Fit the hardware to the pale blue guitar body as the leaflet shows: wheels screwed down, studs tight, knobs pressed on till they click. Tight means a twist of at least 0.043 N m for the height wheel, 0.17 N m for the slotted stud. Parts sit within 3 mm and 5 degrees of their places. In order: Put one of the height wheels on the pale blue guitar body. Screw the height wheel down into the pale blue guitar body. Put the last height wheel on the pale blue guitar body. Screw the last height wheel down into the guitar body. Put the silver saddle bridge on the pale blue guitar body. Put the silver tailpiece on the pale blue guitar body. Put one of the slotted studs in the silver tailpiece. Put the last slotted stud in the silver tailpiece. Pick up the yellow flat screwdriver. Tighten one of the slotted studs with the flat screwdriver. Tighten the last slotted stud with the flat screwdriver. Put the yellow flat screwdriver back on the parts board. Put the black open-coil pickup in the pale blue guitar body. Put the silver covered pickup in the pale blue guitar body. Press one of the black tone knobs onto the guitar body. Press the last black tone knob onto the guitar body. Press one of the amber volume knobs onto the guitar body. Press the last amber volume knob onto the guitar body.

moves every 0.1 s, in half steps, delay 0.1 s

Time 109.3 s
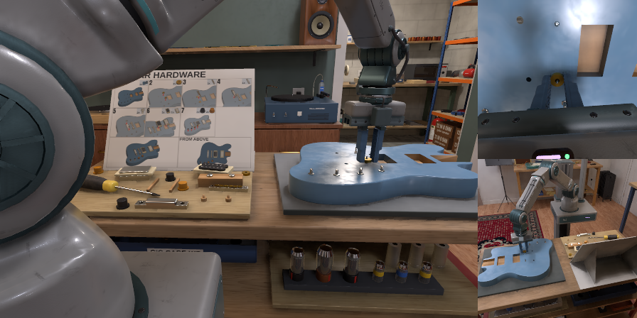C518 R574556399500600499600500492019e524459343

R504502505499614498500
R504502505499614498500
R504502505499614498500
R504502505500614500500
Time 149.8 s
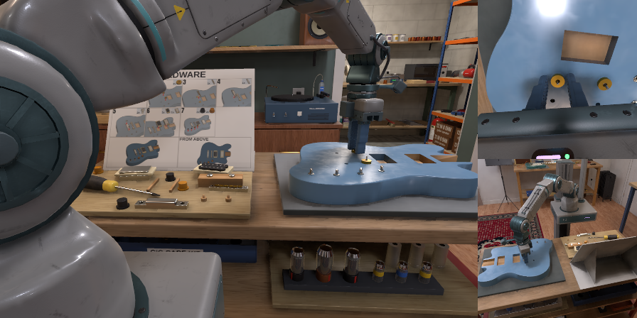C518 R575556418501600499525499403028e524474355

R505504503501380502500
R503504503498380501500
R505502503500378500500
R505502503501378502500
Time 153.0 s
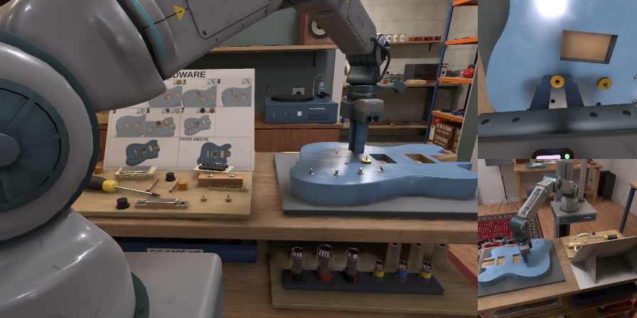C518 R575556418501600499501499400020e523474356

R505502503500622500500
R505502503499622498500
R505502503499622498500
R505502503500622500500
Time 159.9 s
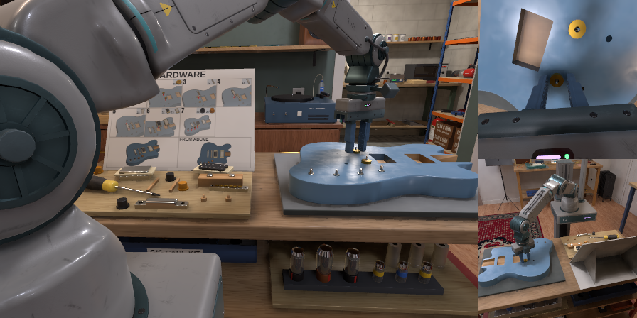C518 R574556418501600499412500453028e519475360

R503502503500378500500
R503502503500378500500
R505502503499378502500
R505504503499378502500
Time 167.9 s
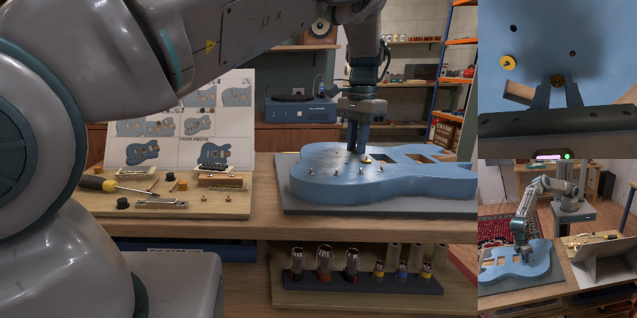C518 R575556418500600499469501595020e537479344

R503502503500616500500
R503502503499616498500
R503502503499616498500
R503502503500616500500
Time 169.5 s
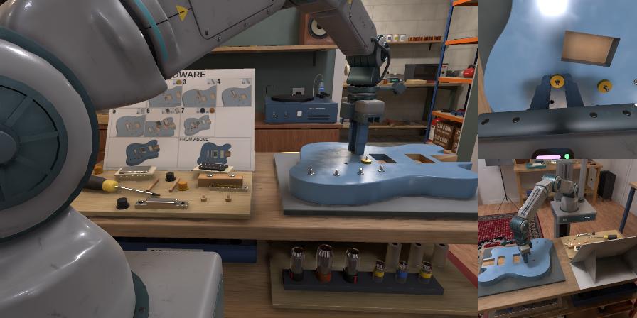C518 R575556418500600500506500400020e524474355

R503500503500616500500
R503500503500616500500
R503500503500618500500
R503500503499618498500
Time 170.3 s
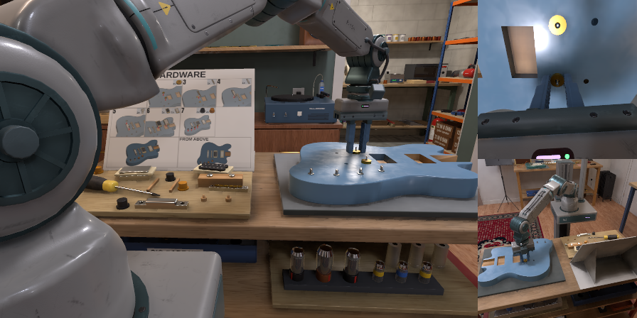C518 R575556418501600499400501507020e517476361

R502502501500608500500
R503502503499570498500
hold
hold
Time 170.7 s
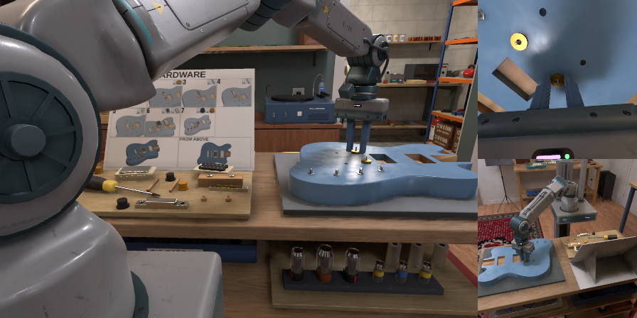C518 R575556418501600499424501565020e515477364

hold
R503502503501500502514
R503502503500500500508
hold
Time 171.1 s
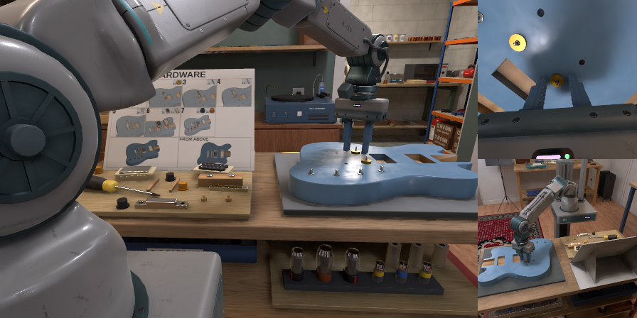C518 R575556418500600499424501565033e515477364

R505504503
hold
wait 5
R507502502
hold
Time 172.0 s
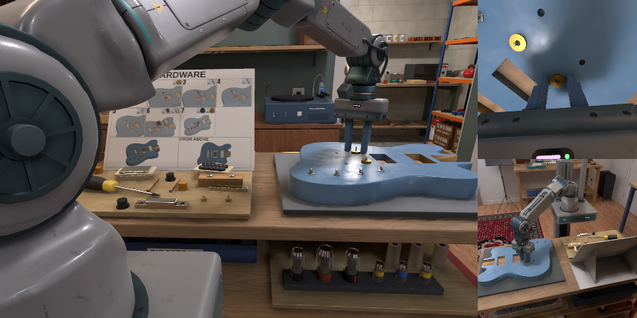C518 R575556418501600499424501565028e514477364

R505504503
hold
hold
R503480503
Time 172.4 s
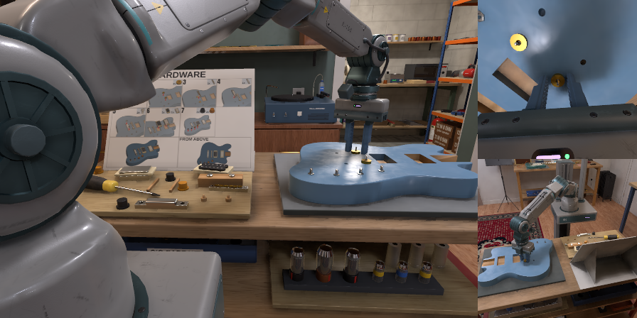C518 R575556418501600499424501565028e515477364

R500460500500496500540
R484456496504474499540
R468466490507450496540
R457476489510438491532
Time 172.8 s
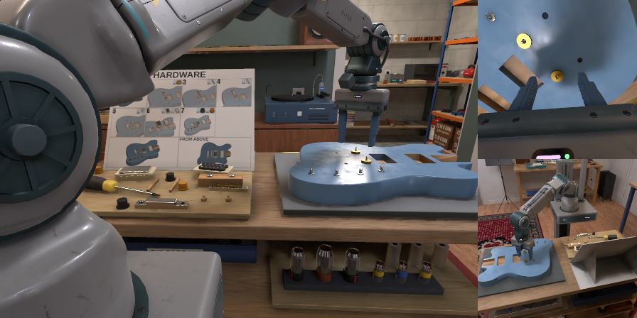C518 R573550417501600500419501559068e513472362

R454484486515436487500e429388455
R454490486516434483500e435392446
R456492485517436479500
R453496488516436475500
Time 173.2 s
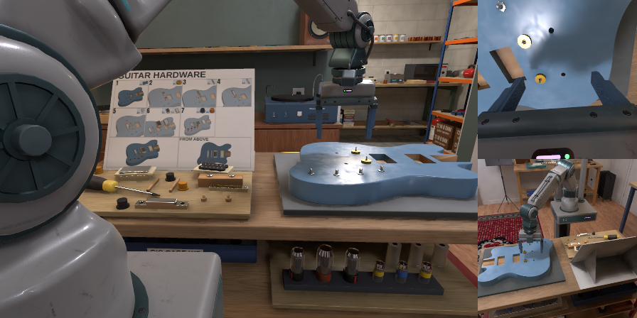C518 R564545414508599512402506517100e504453354

R453498486515438473500
R454500486510438470500
R454500484506438469500
R450502483498436471500
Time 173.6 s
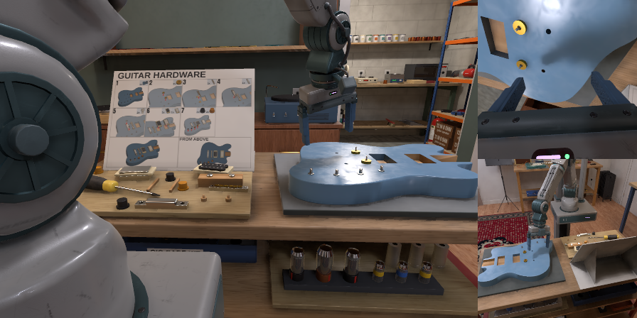C518 R553544411518594529407526473100e498440343

R449502481494436472500
R448504479489436474500
R448504479485436475500
R448504479483436476500
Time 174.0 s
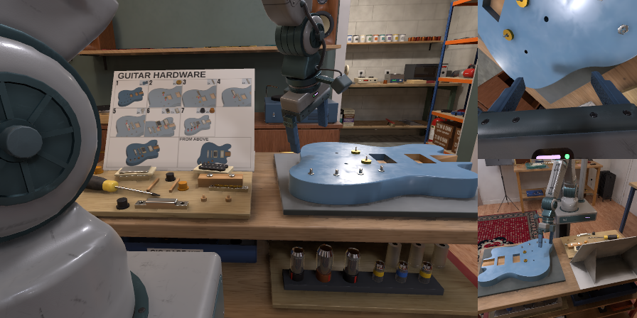C518 R542544407522591536437541435100e495433334

R448504477485436475500
R448504477485438477500
R450504477483438478500
R450506479481436478500
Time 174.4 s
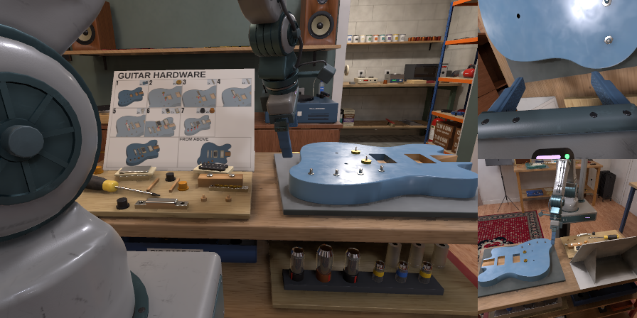C518 R530544403523590536481540410100e491429329

R448506477480436481500
R447506475477436484500
R447508475476436488500
R448510477475434492500
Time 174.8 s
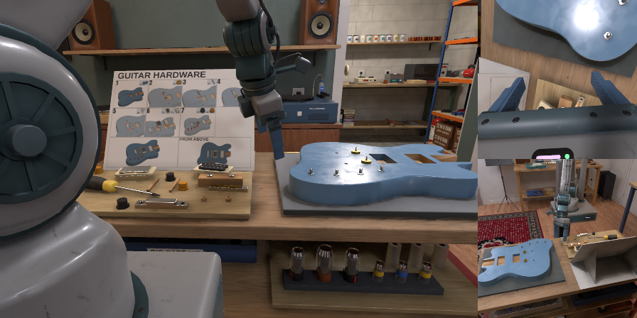C518 R518544398520592533530526408100e487426325

R447512475476434494500e486490481
R445516476478434496500
R448520477482432497500
R453528480485432498500
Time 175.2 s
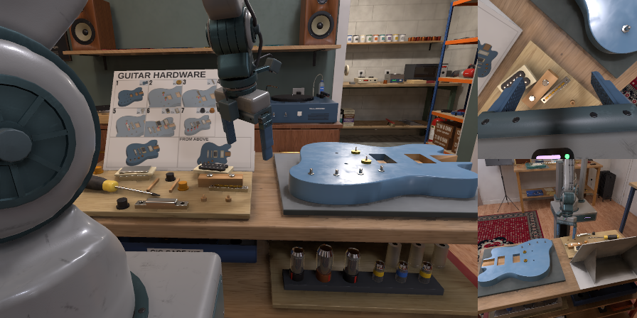C518 R506546393512596525571509431100e488425322

R460536482488432495500
R473542487494438493500
R488540493498450492500
R497526497499470496500
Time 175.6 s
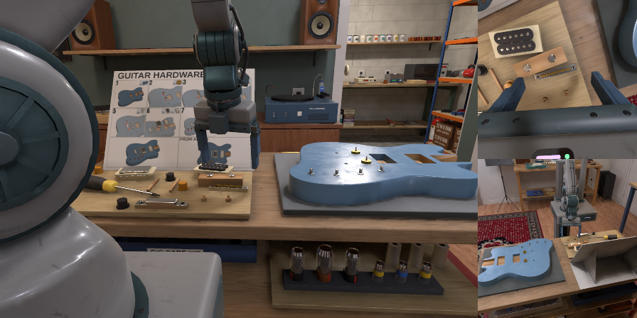C518 R497553389505598521596501472100e492427323

hold
hold
R504500501
hold
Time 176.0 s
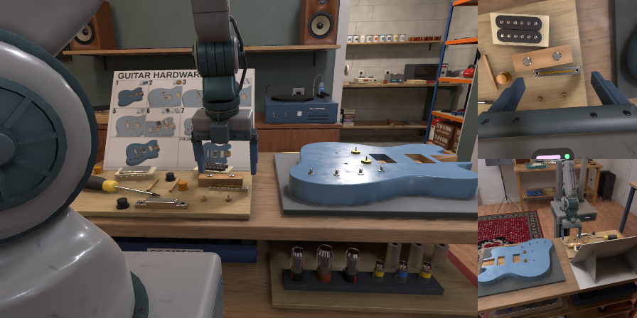C518 R496556389504598521599499485100e494428325

hold
R504500499
hold
R504500499
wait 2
R502512499498500501500
R502524499
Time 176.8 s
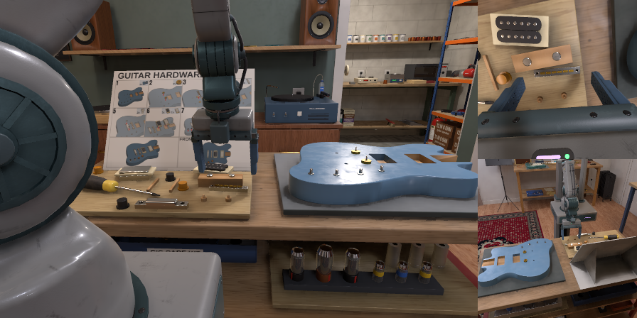C518 R496556389504598521599499484100e494428325

R502530501
R502530501
R504526501
R504522501
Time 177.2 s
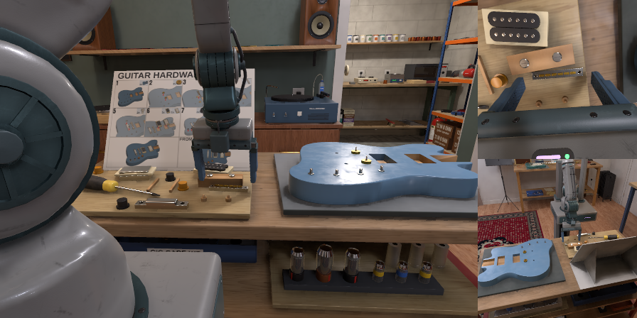C518 R495562389504598520599499484100e495431330

R504518499
R504516499
R504514501
R504510501
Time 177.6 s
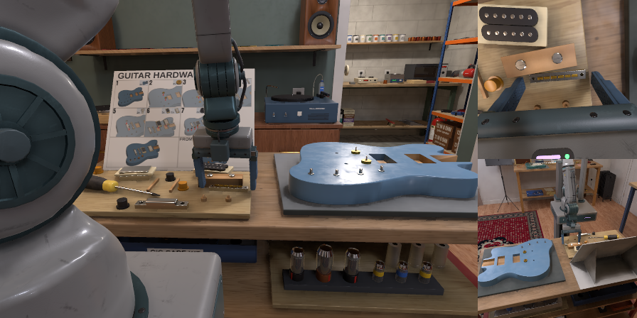C518 R495566389504598521599499484100e495432333

hold
R504502499
R504502499500500500480
hold
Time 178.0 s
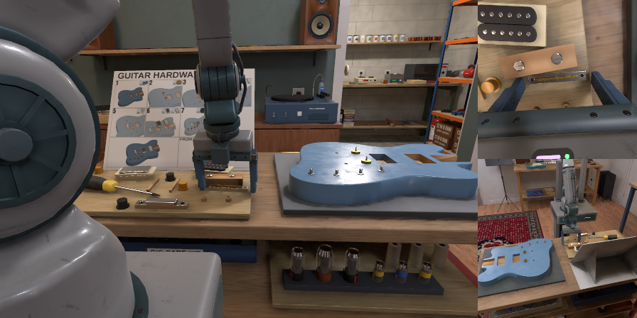C518 R496567389504598521599499484100e495433334

hold
hold
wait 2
R504480501
R504458501498502501500
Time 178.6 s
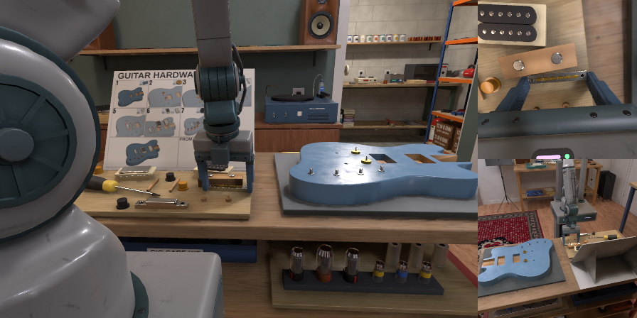C518 R495567389504598521599499484086e495433334

R506440500500512500500
R516432504501526498500
R541430513509538495500
R570434520517546493500
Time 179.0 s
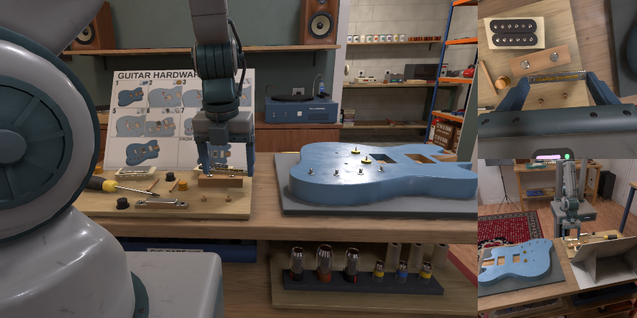C518 R497555389507598520597499475086e491428326

R599448528526550495500
R616464536529554498500
R624482536524554506500
R626494535518554514500
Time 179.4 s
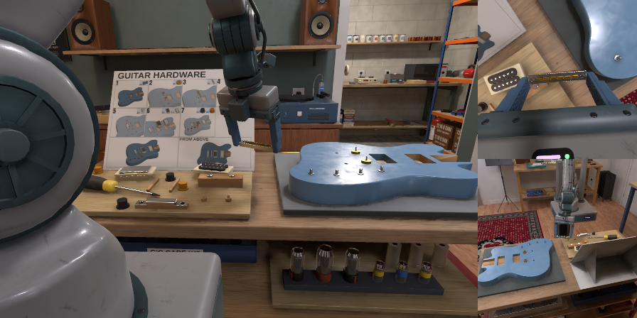C518 R514544395519593531582503442086e488425321

R626500533516554518500e537520521
R621502533509554518500e536524525
R616504528497552519500e525528539
R611506525486550518500e514534556
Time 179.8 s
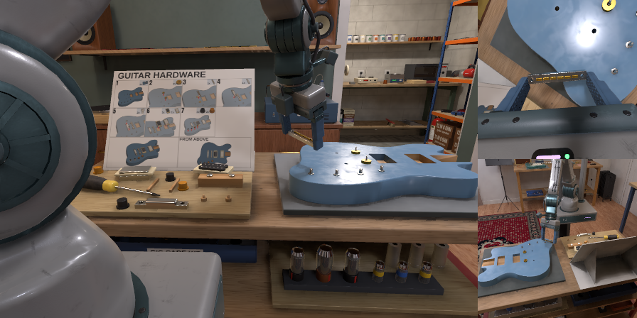C518 R540543402521592534551519416086e502431325

R600508522477548515500e505540569
R590508516471546508500e500546573
R578508513474540503500
R568508514481534499500
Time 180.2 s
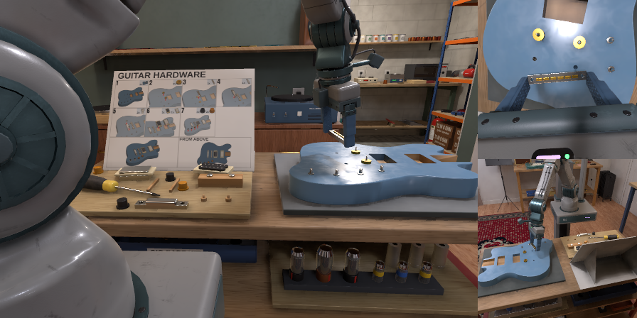C518 R561544407519597512517509402086e510443339

R555514512489526497500
R540518510495520497500
R522514504499512498500
R511506501
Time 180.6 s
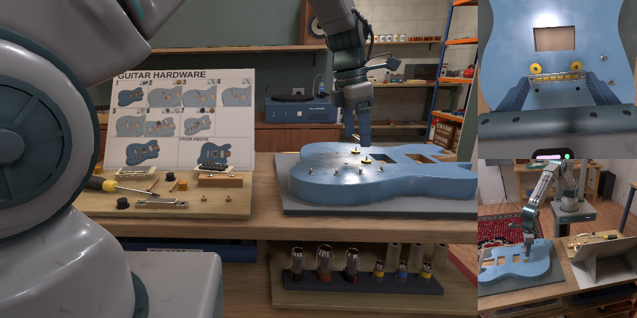C518 R572546409520598498496499400086e514454348

R504502501
hold
hold
R502510501
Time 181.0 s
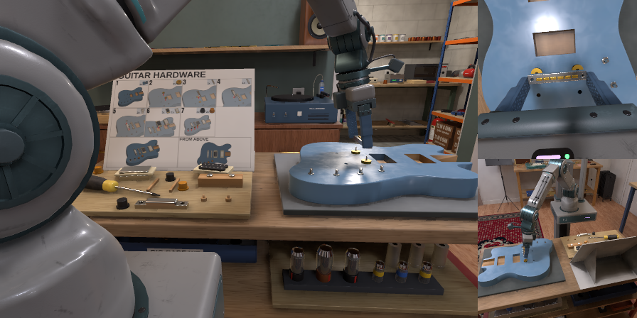C518 R573547409521598498494500400086e514455349

R505516503501498502500
R505518503
R505518503
R502518501
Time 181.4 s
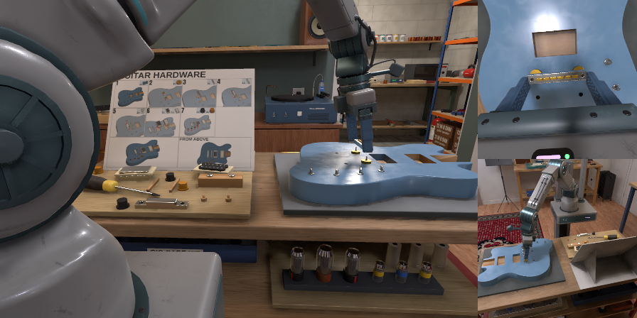C518 R573550409520598499495500400086e515456349

R502518501
R502518501
R503516503
R503516503
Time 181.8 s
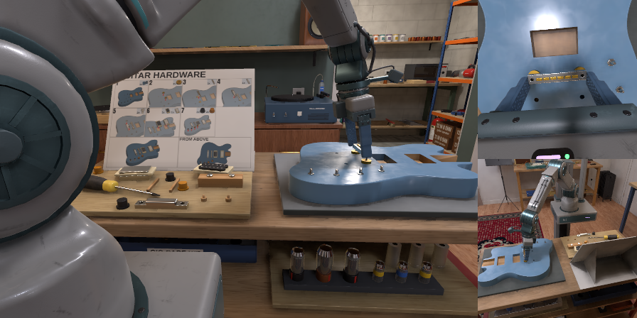C518 R573553409520598499495500400086e516457350

R502510501
hold
R504504501
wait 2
R504504501500500500514
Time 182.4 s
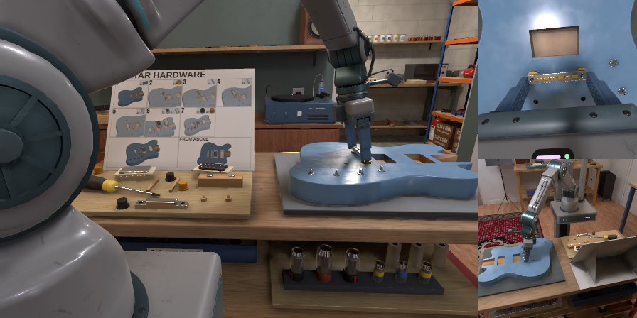C518 R573554409520598499495500400086e516458350

R502504501500500500511
hold
R503502503
hold
hold
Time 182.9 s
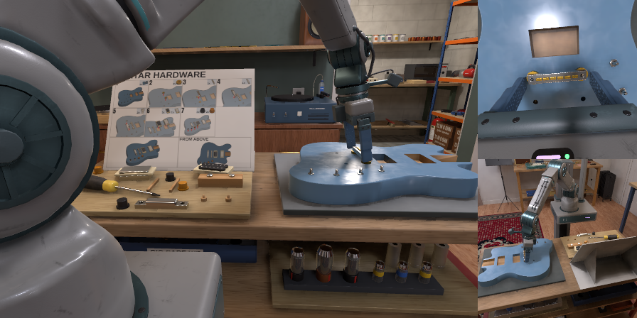C518 R573554409520598499495500400097e516458350

hold
hold
hold
R502504501
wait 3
R501482502
R494464500500496500460
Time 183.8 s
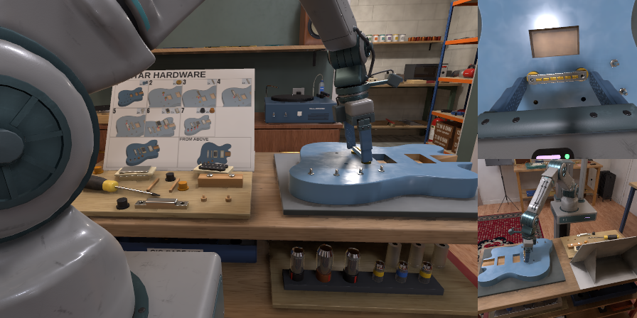C518 R573554409520598499495500400097e516458350

R471458494499478504460
R446468484498456509460
R430478480502442508472
R424486480507436504500
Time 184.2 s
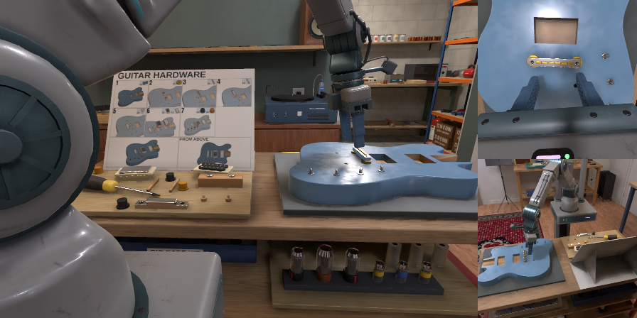C518 R567547407518598501511499401055e513450345

R421494478515434500500
R424498480517434495500
R424500480517436487500
R424500480515436481500
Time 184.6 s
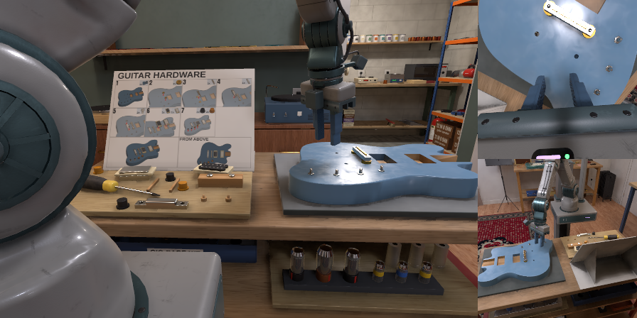C518 R550544403514597518555507417036e509438332

R423500478511436478500
R425500475504438476500
R422502474497438476500
R420502473491436475500
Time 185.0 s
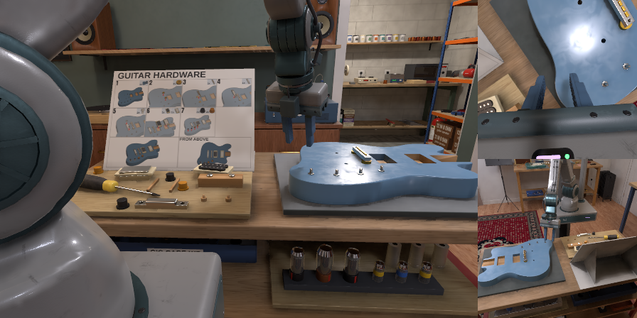C518 R533544398518593533587501451036e501429322

R421500470487436477500
R423498470487438477500
R421498470487438477500
R421498470486438479500
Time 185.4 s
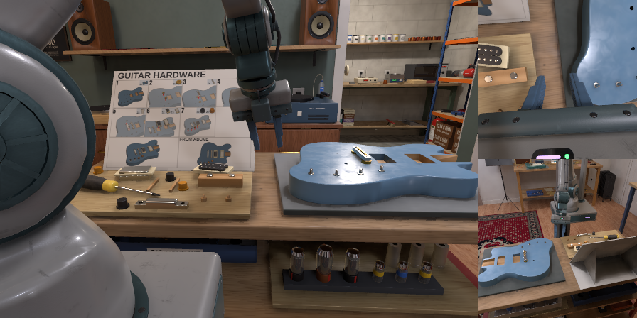C518 R515544392519592535598481496036e491424317

R421500468481436485500
R421502468479436491500
R421504468476436503500e491492474
R419504469474438511500e511498480
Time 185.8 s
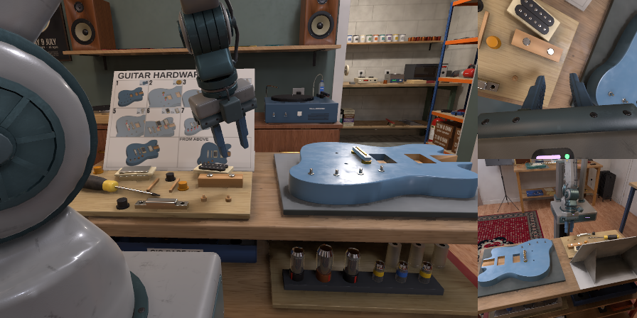C518 R497544385515594532586472543036e484421312

R422508468475440522500e526504491
R421510470478440527500e540510503
R422512472484438532500e557518511
R426516473489440534500e570528520
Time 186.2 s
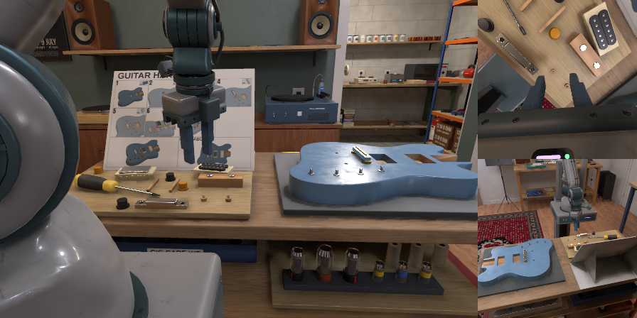C518 R480546379493598517560490579036e493423310

R435526477497444532500
R445534480502448529500
R463540487506456521500
R484538494508466514500
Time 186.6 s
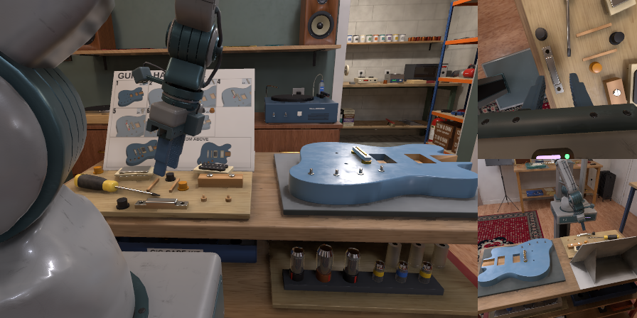C518 R466551373468594505523503597036e512432314

R496526499506482507500
R502510499
hold
hold
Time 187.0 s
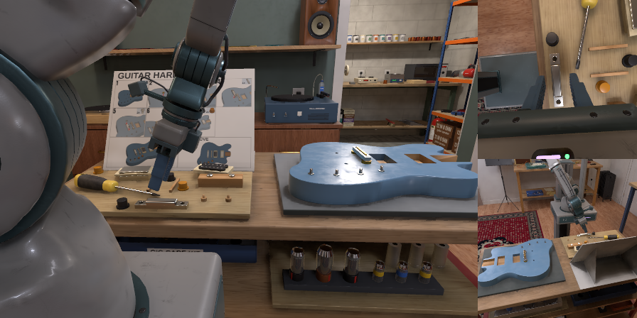C518 R463556373461592503507500600036e520438317

R504502501500500500500
hold
R502506499
R503516497
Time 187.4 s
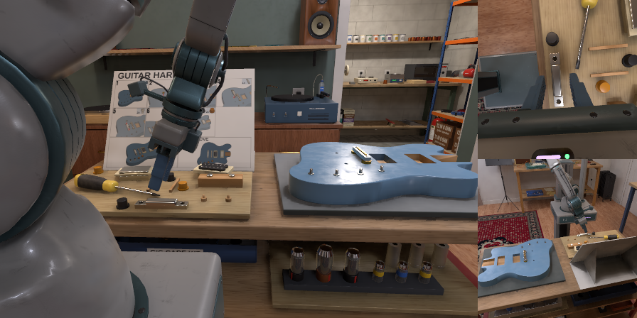C518 R463556372461592503507499600036e520438317

R503524497501498502500
R503526497
R506524498
R504524499
